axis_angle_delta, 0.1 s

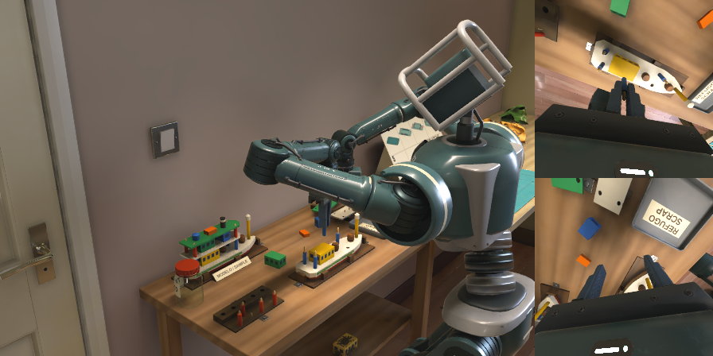R 445 -105 107, 0 1 -100, -79 -61 -1, 67. L 350 108 153, 0 1 -100, 19 -98 -1, 9. Base. Camera -479 1213 817, 64 -68 -36, -73 -68 -2

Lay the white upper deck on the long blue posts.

right position: 1.5 -3.7 -0.6; rotation: 0.00 0.00 -1.00 9.0
left position: -0.5 -4.1 -0.4; rotation: -0.06 -0.01 -1.00 4.5; gripper: 0.0
base: 0.0 0.0 0.0
